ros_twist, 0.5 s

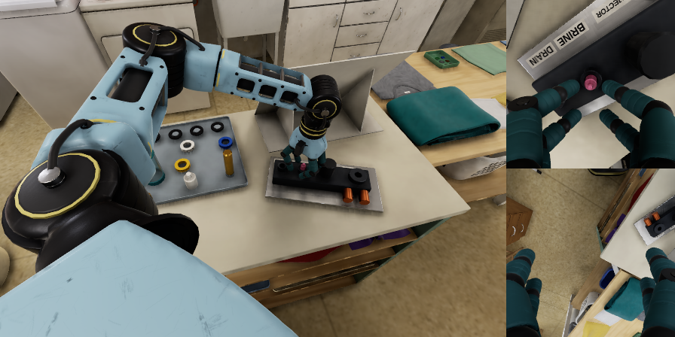R 541 -179 488, 0 0 -100, 0 100 0, 112, tips 19 -66 131, 19 66 131, -19 66 131, -19 -66 131. L 477 260 86, -1 4 -100, 9 -100 -4, 22, tips 19 19 131, 19 -19 131, -19 -18 131, -19 18 131. Base. Head 46 52. Camera 107 55 598, 42 44 -79, 72 -69 0

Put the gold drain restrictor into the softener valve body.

right_twist: {linear: {x: -0.001, y: 0.000, z: 0.000}, angular: {x: 0.00, y: 0.00, z: 0.00}}
right_gripper: {position: 0.112}
right_thumb: {thumb_x: 0.000, thumb_y: 0.000, thumb_z: 0.000}
right_index: {index_x: 0.000, index_y: 0.000, index_z: 0.000}
right_middle: {middle_x: 0.000, middle_y: 0.000, middle_z: 0.000}
right_ring: {ring_x: 0.000, ring_y: 0.000, ring_z: 0.000}
left_twist: {linear: {x: -0.147, y: 0.103, z: 0.058}, angular: {x: -0.01, y: 0.00, z: 0.75}}
left_gripper: {position: 0.024}
left_thumb: {thumb_x: 0.000, thumb_y: 0.002, thumb_z: -0.001}
left_index: {index_x: 0.000, index_y: 0.000, index_z: 0.000}
left_middle: {middle_x: 0.000, middle_y: -0.004, middle_z: 0.000}
left_ring: {ring_x: 0.000, ring_y: 0.002, ring_z: 0.000}
cmd_vel: {linear: {x: 0.000, y: 0.000}, angular: {z: 0.000}}
head: {pan: 0.00, tilt: 0.00}
